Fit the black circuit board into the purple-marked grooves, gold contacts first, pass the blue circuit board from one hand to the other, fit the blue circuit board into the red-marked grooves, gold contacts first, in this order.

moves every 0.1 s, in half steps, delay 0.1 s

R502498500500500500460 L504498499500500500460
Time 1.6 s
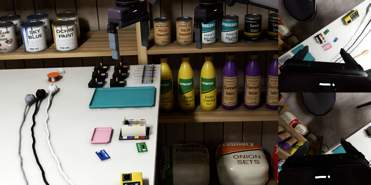C525 R553624618500600500435500424110e638601622 L488601543500600500435500424110e530505488

R494496499505492507460 L502500498500508500460
R480494499511480519460 L497502496500522500460
R464490499516468530500 L495502495500536500500
R449484495521458537460 L493504495500546502460
R444482492524452541462 L491506493500552502460
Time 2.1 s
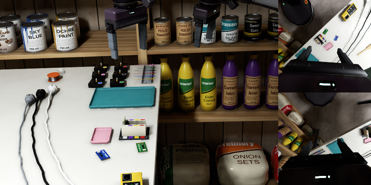C525 R546622617483598508450499413079e639601626 L487602542500600500421500439082e530504489

R446480489526450543500 L489508491500554500469
R452480487528450541500 L491508491500552500500
R457480482532450538500 L491506493500552500500
R460478475533450536500 L489506493500554500500
R462478473533450536500 L491506493500554502500e495482519
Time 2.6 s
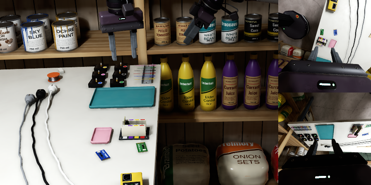C525 R531617613442580515494515401048e639597647 L483605540501600500401501487044e529501491

R468478470535450535500 L491506491500552502500
R476480469537452531500 L491506491500552500500
R481480466538452529500 L491506491500554500500
R483480464541452531500 L489506491500554502500
R487482465543454530500 L489506493500552502500
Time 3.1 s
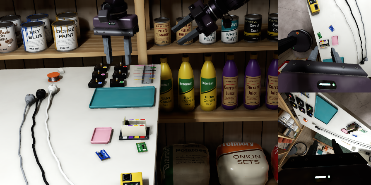C525 R523612604416554505528552419048e622571674 L479607538500600500407500538044e528497496

R491484465544454528500 L491506493500552500500
R493484467546454526500 L491506493500554500500
R494486469546456524500e459450483 L491506493500554500500
R495488466546456524500e482480490 L491506493500552500500
R498488468548456524500e500502500 L491506491500552502500
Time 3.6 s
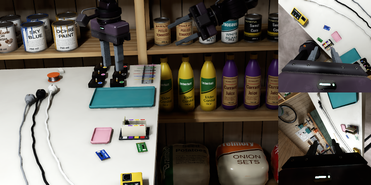C525 R520608594407533484536587466048e604548673 L476610536501600500438500579044e526494500

R500490474550456523500e511508509 L493506491500554502500
R499490480550458523500e516508512 L491504493500554500500
R500492482549458521500e516502514 L491506493500552500500
R498494484551458521500e510490513 L489506493502552500500
R499494490553460521500e495466507 L489506493500552500500
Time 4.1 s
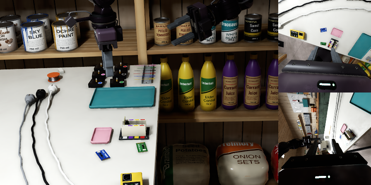C525 R518606588412526459518596523048e607548676 L472612534500600500486500599044e524492506

R497496496553460519500e493456507 L491506491500552502500
R498498502555460515500e490454503 L491506491500554502500
R499498506555460515500 L491506493500554500500
R501500510555460515500e490446499 L489506495500552500500
R506504515556462510500e487444494 L491506493500552500500
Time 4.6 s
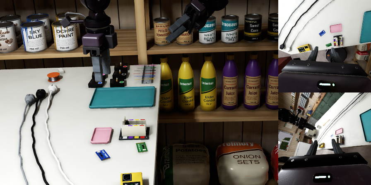C525 R517605588426538444484570569048e605536677 L468615532500600500537500593044e522491512

R509504519558464508500 L491506491500554500500
R511504519558462508500e481434478 L489506493502554502500
R513506522557462506500e487442480 L491508491502552500500
R518506530559464502500 L491504491500552500500e488512518
R521504531553470501500 L493504495500548502500e491512509
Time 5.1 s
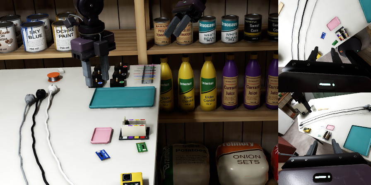C525 R520608595444567451448518584048e601514672 L464617530501600500581499559044e519492519

R516502526542476500500 L494504497500538502500
R512502516528484500500 L497502496500524500500
R507500509512494500500
R505498503
L504496499
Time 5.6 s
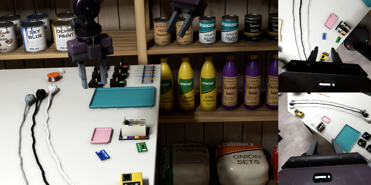C525 R522608599450577461438500579048e599506666 L463619529501600500591499541044e518492520

hold
hold
hold
R506498497 L506496499
hold
L506496499
